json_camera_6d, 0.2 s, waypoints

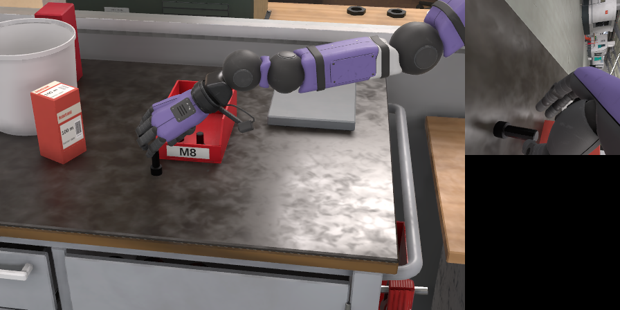R -142 -18 1393, -40 42 81, -77 33 -55, 40, tips 15 20 122, 21 75 123, 4 75 123, -12 76 120, -28 77 107. Base. Camera 1735, -1 -86 -51
{"arm": {"position": [-0.142, -0.018, 1.393], "rotation": [0.498, 0.845, -0.196, -0.771, 0.328, -0.546], "gripper": 0.040, "thumb": [0.015, 0.020, 0.122], "index": [0.021, 0.075, 0.123], "middle": [0.004, 0.075, 0.123], "ring": [-0.012, 0.076, 0.120], "little": [-0.028, 0.077, 0.107]}, "base": [0.000, 0.000, 0.000]}

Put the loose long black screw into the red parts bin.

{"arm": {"position": [-0.145, -0.014, 1.401], "rotation": [0.499, 0.844, -0.197, -0.771, 0.328, -0.546], "gripper": 0.032, "thumb": [0.015, 0.025, 0.122], "index": [0.021, 0.071, 0.123], "middle": [0.004, 0.071, 0.123], "ring": [-0.012, 0.070, 0.120], "little": [-0.028, 0.071, 0.107]}, "base": [0.000, 0.000, 0.000]}
